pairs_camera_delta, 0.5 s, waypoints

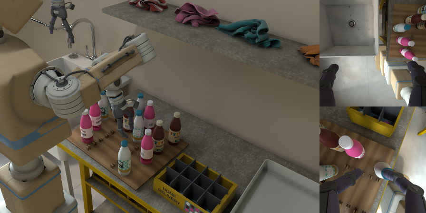R -130 104 1278, 26 85 47, -31 53 -79, 39, tips 0 -28 146, 0 28 146. L -466 -336 1446, -7 81 58, 81 39 -44, 126, tips 0 75 146, 0 -74 147. Base. Camera 1051, 7 -81 -58

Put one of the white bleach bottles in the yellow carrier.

R: position x=-2 y=-1 z=+1 rotation rx=-0.1 ry=+0.0 rz=-0.1 grip=+1 thumb thumb_x=+0 thumb_y=+0 thumb_z=+0 index index_x=+0 index_y=+0 index_z=+0 | L: position x=-2 y=-1 z=+2 rotation rx=+0.0 ry=+0.1 rz=-0.1 | base forward=+4 left=+41 turn_left=-8.6
